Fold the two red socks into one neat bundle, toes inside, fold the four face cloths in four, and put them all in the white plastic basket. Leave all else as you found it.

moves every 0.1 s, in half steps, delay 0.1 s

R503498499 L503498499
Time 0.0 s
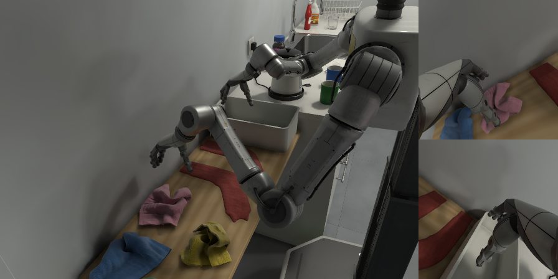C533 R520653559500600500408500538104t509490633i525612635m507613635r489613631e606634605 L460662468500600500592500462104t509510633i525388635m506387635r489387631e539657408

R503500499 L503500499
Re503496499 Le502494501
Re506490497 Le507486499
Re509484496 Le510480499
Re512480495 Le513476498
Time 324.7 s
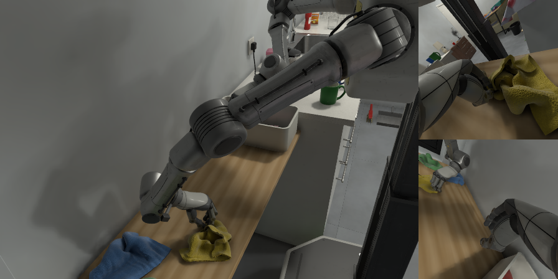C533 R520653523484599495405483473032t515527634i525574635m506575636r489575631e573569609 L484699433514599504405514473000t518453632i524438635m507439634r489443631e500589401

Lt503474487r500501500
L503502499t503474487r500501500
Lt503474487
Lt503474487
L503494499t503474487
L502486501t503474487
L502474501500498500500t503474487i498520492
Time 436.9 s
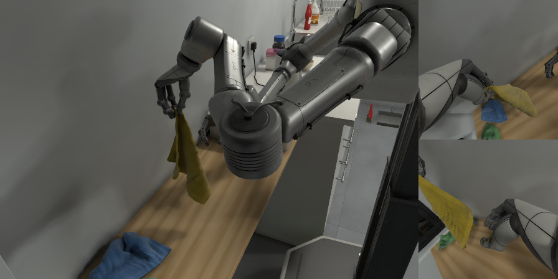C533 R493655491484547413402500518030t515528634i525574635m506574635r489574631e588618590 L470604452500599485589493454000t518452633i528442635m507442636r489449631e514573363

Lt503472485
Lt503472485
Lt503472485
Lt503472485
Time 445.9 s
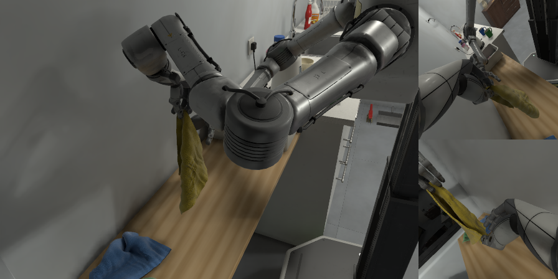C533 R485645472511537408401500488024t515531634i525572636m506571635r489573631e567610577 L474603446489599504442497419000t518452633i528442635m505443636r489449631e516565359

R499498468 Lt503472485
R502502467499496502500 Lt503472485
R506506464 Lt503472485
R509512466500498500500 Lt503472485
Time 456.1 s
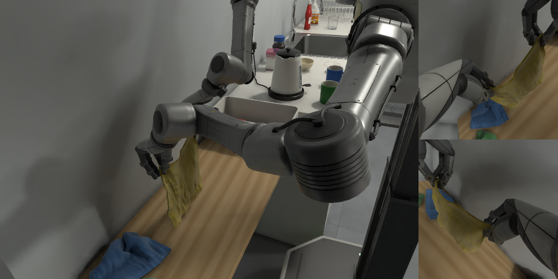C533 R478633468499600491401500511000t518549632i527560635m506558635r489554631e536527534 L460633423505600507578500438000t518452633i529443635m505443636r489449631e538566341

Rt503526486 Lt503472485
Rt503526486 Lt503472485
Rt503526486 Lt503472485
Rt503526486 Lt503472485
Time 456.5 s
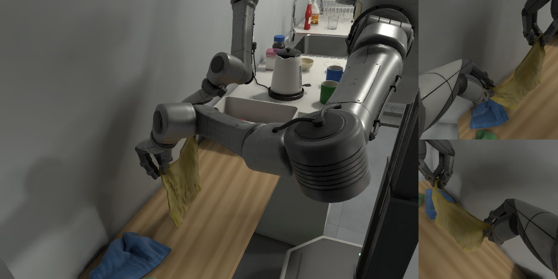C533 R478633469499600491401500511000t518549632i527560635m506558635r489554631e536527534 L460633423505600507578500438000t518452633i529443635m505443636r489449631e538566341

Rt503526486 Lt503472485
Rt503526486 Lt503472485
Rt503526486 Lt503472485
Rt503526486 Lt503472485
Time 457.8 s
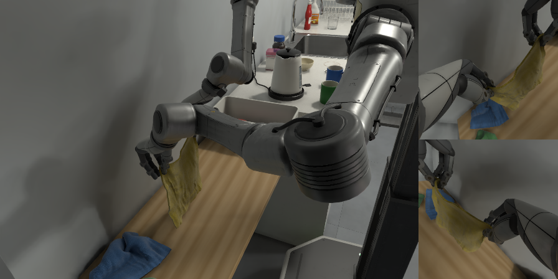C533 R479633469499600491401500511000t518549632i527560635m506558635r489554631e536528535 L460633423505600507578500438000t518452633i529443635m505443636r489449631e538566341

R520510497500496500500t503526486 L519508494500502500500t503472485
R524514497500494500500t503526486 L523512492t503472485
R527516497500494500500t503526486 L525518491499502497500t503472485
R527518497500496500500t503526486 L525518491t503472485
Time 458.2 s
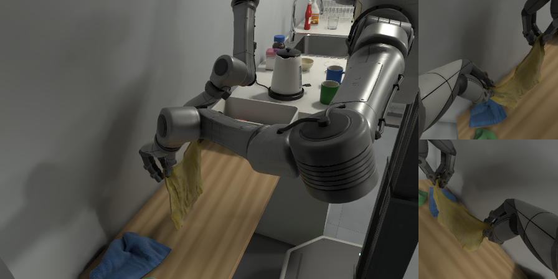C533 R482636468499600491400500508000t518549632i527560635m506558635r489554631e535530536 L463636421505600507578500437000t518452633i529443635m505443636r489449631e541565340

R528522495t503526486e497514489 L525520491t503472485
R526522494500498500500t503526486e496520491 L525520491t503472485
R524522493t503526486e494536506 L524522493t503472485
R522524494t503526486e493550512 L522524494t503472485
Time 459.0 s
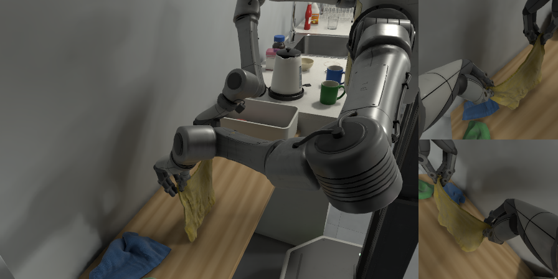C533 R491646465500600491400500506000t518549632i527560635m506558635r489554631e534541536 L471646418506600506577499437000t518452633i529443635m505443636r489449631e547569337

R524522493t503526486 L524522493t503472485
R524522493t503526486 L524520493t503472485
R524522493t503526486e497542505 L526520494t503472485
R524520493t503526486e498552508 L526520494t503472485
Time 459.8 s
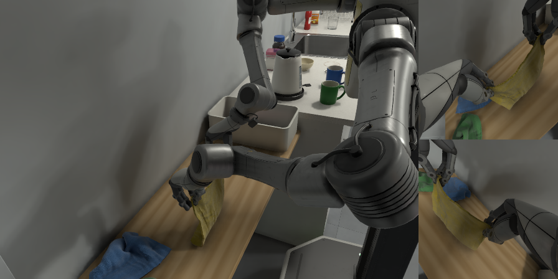C533 R500656461500600491400500506000t518549632i527560635m506558635r489554631e534554536 L481656414506600507577499437000t518452633i529443635m505443636r489449631e554573334

R528518490t503526486 L528520490t503472485
R527520492t503526486 L527518492t503472485
R527520492t503526486e504538497 L526518494t503472485
R527520492t503526486e505546503 L526520494t503472485
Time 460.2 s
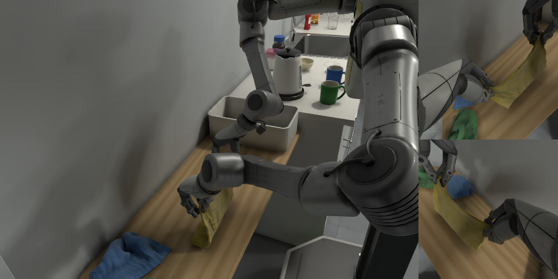C533 R505660459499600491400500506000t518549632i527560635m506558635r489554631e534560535 L486660411506600507577499437000t518452633i529443635m505443636r489449631e559576333

R524520493t503526486e506548501 L527520492t503472485
R524520493t503526486e508548507 L528520490t503472485
R527520492t503526486e510554510 L525520491t503472485
R527520492t503526486e513560509 L525520491t503472485
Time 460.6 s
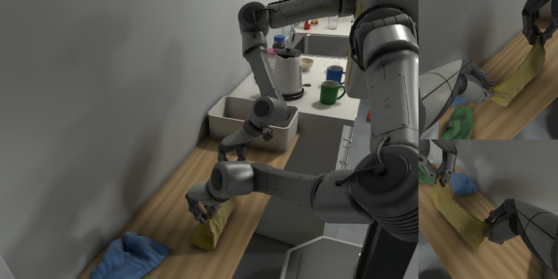C533 R510665457500600491400500506000t518549632i527560635m506558635r489554631e536570537 L491665409506600506577499437000t518452633i529443635m505443636r489449631e563578332

R525520491t503526486e516564509 L527520492t503472485
R525520491t503526486e518562505 L524518493t503472485
R524520493t503526486e517552502 L523518492t503472485
R521516495t503526486e513540501 L519514494t503472485
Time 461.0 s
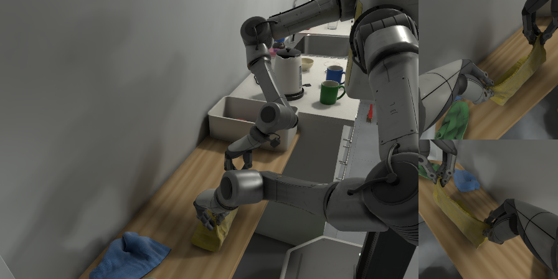C533 R515670455500600491400500506000t518549632i527560635m506558635r489554631e539582538 L495669408506600507577499437000t518452633i529443635m505443636r489449631e568581332

R516512495t503526486e512534500 L518512496t503472485
R511506497t503526486e511526501 L513506498t503472485
R507502499t503526486e505514498 Lt503472485
Rt503526486e501504498 Lt503472485
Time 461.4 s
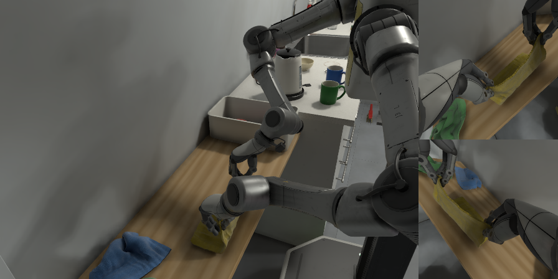C533 R517672454500600491400500506000t518549632i527560635m506558635r489554631e541587539 L498672406506600507577499437000t518452633i529443635m505443636r489449631e570582332

Rt503526486 Lt503472485
Rt503526486 Lt503472485
Rt503526486 Lt503472485
Rt503526486 L504498502t503472485
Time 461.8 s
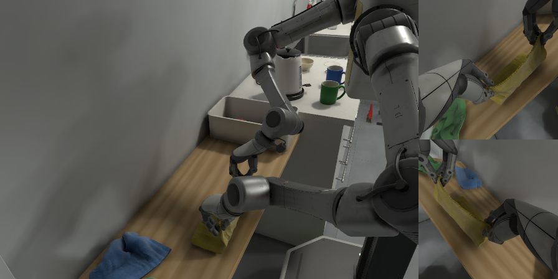C533 R517672454500600491400500506000t518549632i527560635m506558635r489554631e541587539 L498672406506600506577499437000t518452633i529443635m505443636r489449631e570582332

Rt503526486 Lt503472485
Rt503526486 Lt503472485
Rt503526486 Lt503472485
Rt503526486 Lt503472485
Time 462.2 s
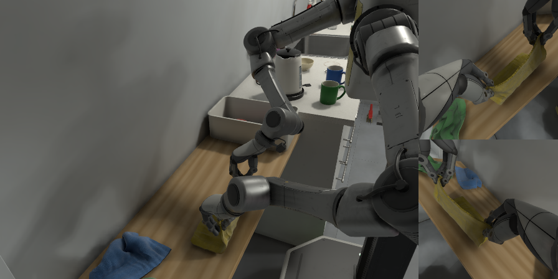C533 R517672454500600491400500506000t518549632i527560635m506558635r489554631e541587539 L498672407506600506577499437000t518452633i529443635m505443636r489449631e570582332

Rt503526486 Lt503472485
Rt503526486 Lt503472485
R501500503t503526486e504508500 L501500503t503472485
R498504504501502498500t503526486e509518505 L498504504t503472485
R496508507500502496500t503526486e512526507 L496510507498498499500t503472485
R495512509500504496500t503526486e511526508 L495512509496498498500t503472485
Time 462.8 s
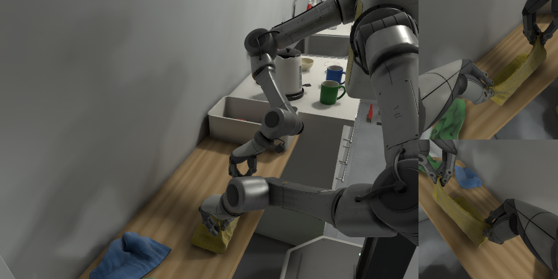C533 R517673454501600491400502507000t518549632i527560635m506558635r489554631e542591540 L497673407507600506578499437000t518452633i529443635m505443636r489449631e569584332

R494514511500504496500t503526486e509520505 L492514510496498495500t503472485
R492518510500504496500t503526486e506514501 L490516510497498496500t503472485
R490518510499504497500t503526486e504506502 L488518509497498496500t503472485
R492518511499504497500t503526486e504508502 L490518510496498498500t503472485
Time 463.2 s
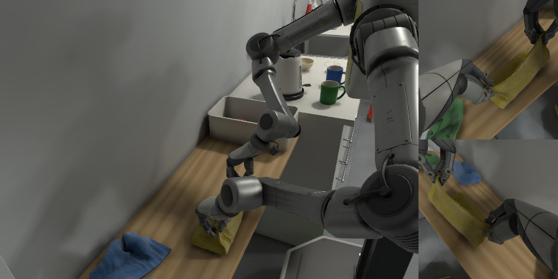C533 R515677456504600491401505509000t518549632i527560635m506558635r489554631e544593541 L495677409509599504578496438000t518452633i529443635m505443636r489449631e566587334

R492516511499502497500t503526486 L490516510496498498500t503472485
R492516511499502497500t503526486 L490516510498498499500t503472485
R490516510t503526486 L487514511t503472485
R490516510t503526486 L489516512t503472485
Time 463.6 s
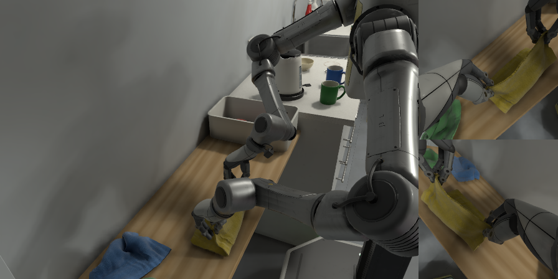C533 R512681458506599491401507511000t518549632i527560635m506558635r489554631e545595542 L492681411510599503579493439000t518452633i529443635m505443636r489449631e563592337

R490514510t503526486 L489514512t503472485
R489514512t503526486 L487514511t503472485
R489514512t503526486 L486514513t503472485
R489516512t503526486 L487514511t503472485
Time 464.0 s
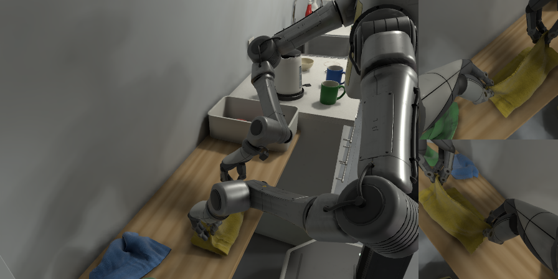C533 R510684460506599491401507511000t518549632i527560635m506558635r489554631e546597543 L489685413510599503579493439000t518452633i529443635m505443636r489449631e561597340

R490514510t503526486 L487514511t503472485
R490514510t503526486e500500496 L487514511t503472485
R488514509t503526486 L487514511t503472485
R488514509t503526486 L487516511t503472485
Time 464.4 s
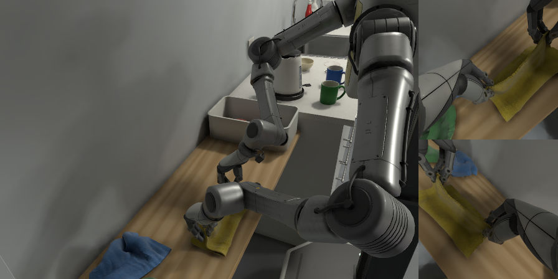C533 R507688462506599491401507511000t518549632i527560635m506558635r489554631e546597543 L486688415510599503579493439000t518452633i529443635m505443636r489449631e558600343

R490516510t503526486 L488516509t503472485
R490518510t503526486 L488514509t503472485
R489518508t503526486 L488516509t503472485
R489516508t503526486 L488516509t503472485
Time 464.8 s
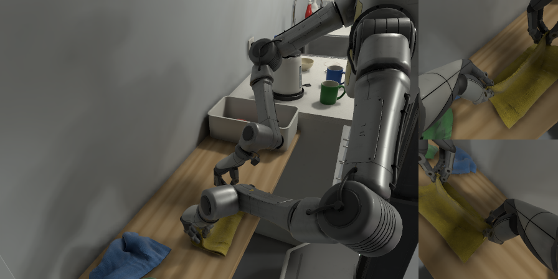C533 R504692464506599491401507511000t518549632i527560635m506558635r489554631e547600543 L482692417510599503579493439000t518452633i529443635m505443636r489449631e556604346

R489516508t503526486 L489516508t503472485
R491514509t503526486 L490514506t503472485
R494510506t503526486 L493512505t503472485
R495508504t503526486 L497508505t503472485
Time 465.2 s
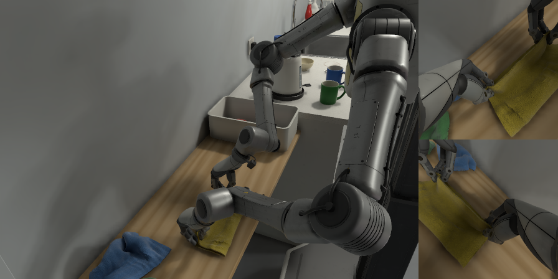C533 R501695465506599491401507511000t518549632i527560635m506558635r489554631e548601543 L480696419510599503579493439000t518452633i529443635m505443636r489449631e554606349

Rt503526486 Lt503472485
Rt503526486 Lt503472485
Rt503526486 Lt503472485
Rt503526486 L502498501t503472485
Rt503526487 Lt503472485
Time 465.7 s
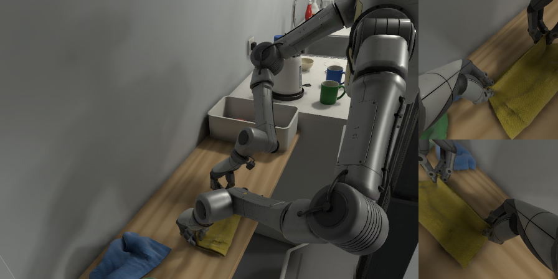C533 R501696466506599491401507511000t518549632i527560635m506558635r489554631e548602542 L479696419510599503579494439000t518452633i529443635m505443636r489449631e554607349

Rt501519491i496487495m500494497r500503500 Lt502479490i494513494m501507496r500497500
Rt499501498i497498498m500503499r500509500 Lt499498497i496501498m501496498r500492500
Rt497485501i499508500m501511500r500510500 Lt497514501i498491500m501488500r500483500
Rt497481502i499510500m501513500r500513500 Lt497518502i499488500m500487500r500487500
Rt496480503i499510501m501512502r500510500 Lt497520502i498488500m500488500r500491500
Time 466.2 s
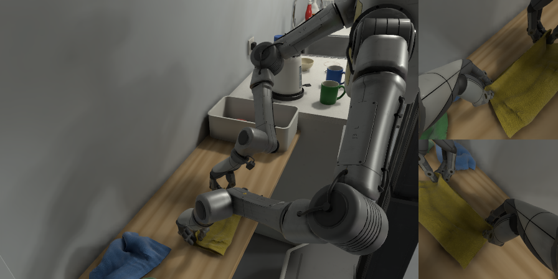C533 R501696466506599491401507511013t517538633i526567635m507567635r489565631e548602542 L479696419510599503579494439011t517462633i526435635m506433635r489434631e554607349

Rt498491502i499505501m500504501 Lt498509501i498494500m500495500r500494500
Rt500498500i499501500 Lt500502500m500499500
Rt500502500 Li500501500
Ri500499500m500499500
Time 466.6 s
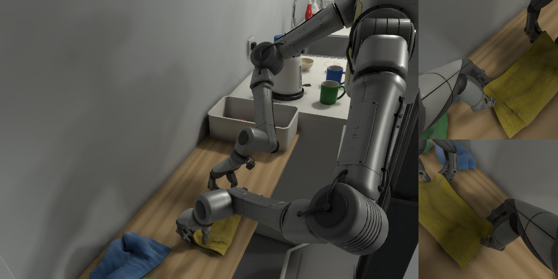C533 R501696466506599491401507511026t515530634i524571635m507571636r488571631e548602542 L479696419510599503579494439025t515470634i524429635m506429635r489429631e554607349

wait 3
R499498502 L499496502
R495496504 L495496504
R490496506 L490496506
R486496508e493490496 L487494507
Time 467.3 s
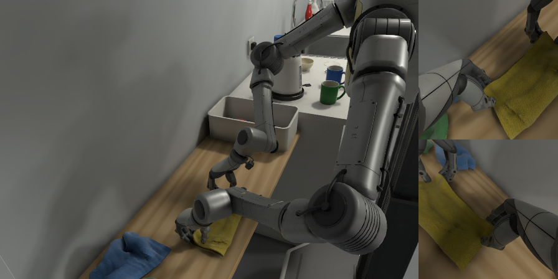C533 R500696466506599491401507511024t515530635i525571636m507571636r488572631e548601542 L478696419510599503579494439025t515470634i525429635m506429635r489428631e553607350

R484494509 L482494508
R478492511 L478492511
R475488512 L477488513
R477482513 L478482511
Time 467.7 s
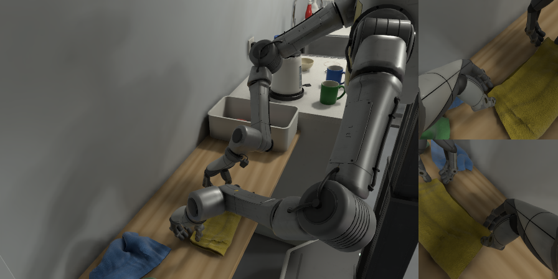C533 R495695468506599491401507511024t515530635i525571636m507571636r488572631e547599543 L473695421510599503579494439025t515470634i525429635m506429635r489428631e549607352

R480472512 L478470511
R482462508 L481460510
R484450507e482460508 L484450507
R490444506 L490446506
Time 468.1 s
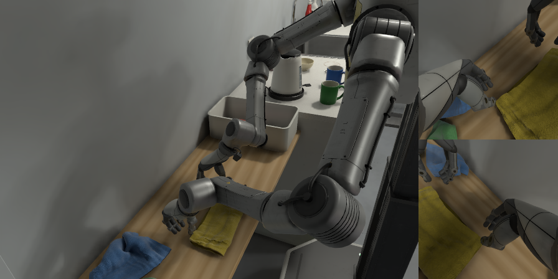C533 R490688470506599491401507511024t515530635i525571636m507571636r488572631e544594545 L469688423510599503579494439025t515470634i525429635m506429635r489428631e545603352

R495458504 L495458504
L501480503
L504494502
R502498501
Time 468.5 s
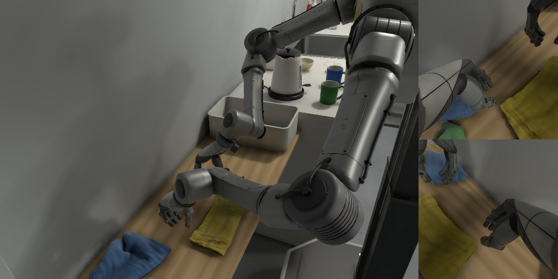C533 R489683470506599491401507511024t515530635i525571636m507571636r488572631e543590546 L468683424510599503579494439025t515470634i525429635m506429635r489428631e544600350

Lt500501500i500499500m500499500r500499500
R505492507 L502494501501500498500
R509484516 L504490502504500497500
R513474526 L504486502506498497500
R518468533502502501500 L506482501507498495500
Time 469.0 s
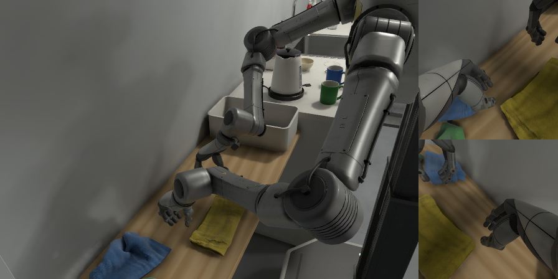C533 R490680472506599491401507511024t515530635i525571636m507571636r488572631e543589548 L468682424512599505579494439026t515471634i525428635m506428635r489428631e543599350

R521464541e497470539 L506478501509498491500
R521460546e497464544 L506476501511498492500
R521460548500502500500t499496500i500504500m500504500r500504500e501466548 L506476501514498492500
R524462547502502501500e504470548 L508478502514498492500
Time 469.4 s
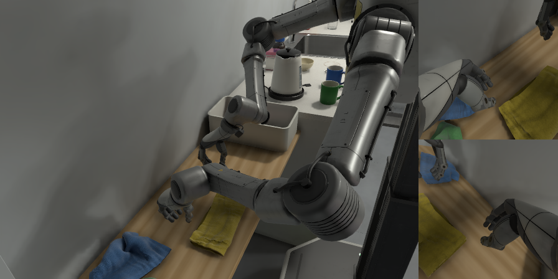C533 R494673481505600491401506512024t515530635i525571636m507571636r489572631e543583557 L469678424517598512580494440026t515471634i525428635m506428635r489428631e542595348

R526464548502502501500e505468546 L506476501512498491500
R527466551503502499500e508472548 L508478502511498492500
R526468553e511474547 L508478502513496493500
R527470551503502499500e513476546 L508480502513496493500
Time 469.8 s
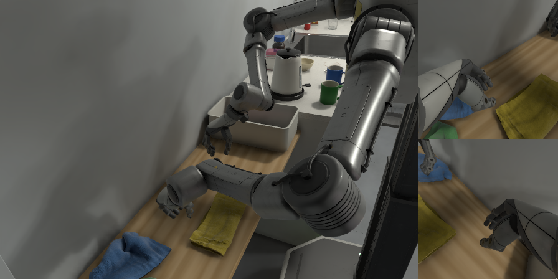C533 R499666491504600493401505514032t515526635i525575636m507575636r488575631e544577568 L470673425522595521580494441026t515471634i525428635m506428635r489428631e541590346

R527470551e513470543 L508480502513498493500
R527472554503502499500 L508480502513498493500
R527472554504502497500 L508480502513496493500
R529472555504504497500 L508480502513496493500
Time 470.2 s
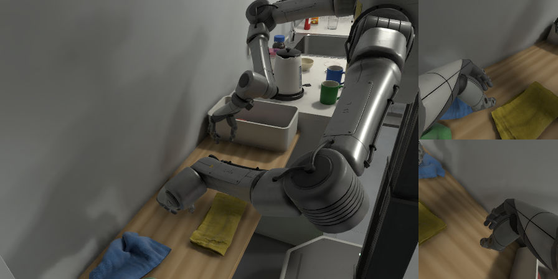C533 R505659503504600494401505516032t515526635i525575636m507575636r488575631e549570581 L471669425527591532582496442026t515471634i525428635m506428635r489428631e541585344

R529472555e520468543 L510482503515498494500e496488498
R531474556504502500500 L510482503515498494500
R531476556505502498500 L510482503513496493500
R531480556 L510484503513496493500
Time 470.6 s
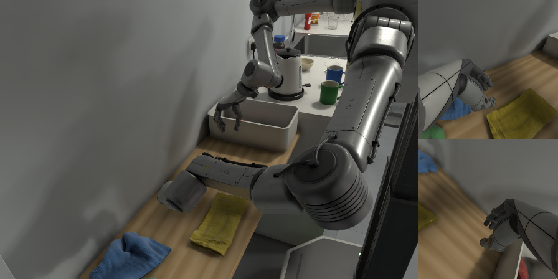C533 R511654515504600497402505518032t515526635i525575636m507575636r488575631e554564591 L473665426530586541583498444026t515471634i525428635m506428635r489428631e542583343

R531482556504502497500e528476540 L511484504513496493500
R533486557503504499500e529476539 L511484506514498492500
R533488557503504499500e534480542 L509482505516498493500
R531492556e537484541 L510482503516496493500
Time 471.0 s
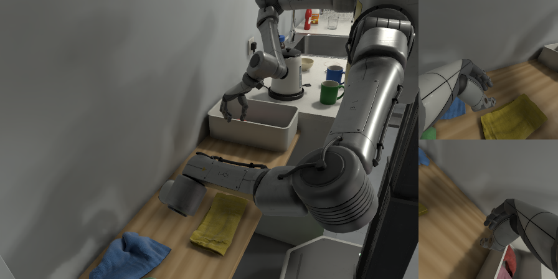C533 R517651527505600499402505520032t515526635i525575636m507575636r488575631e561560600 L475662427534580550584499445026t515471634i525428635m506428635r489428631e544584342

R533496557500504500500e541490541 L511484504514496492500
R536498559e546492541 L511486506514496492500
R537500561500506500500e553496545 L510484508516496493500
R539502562500506500500e557498545 L511484506516496491500
